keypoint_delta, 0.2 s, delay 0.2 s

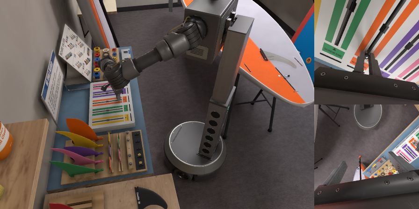R 100 597 1375, 0 100 0, -47 0 -88, 110. L -266 1057 1054, 1 100 -1, -47 1 88, 13. Base. Camera 1105, -1 73 68, 100 1 0

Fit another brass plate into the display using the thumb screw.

R500500500 L502477494506501488494501510 B500500500
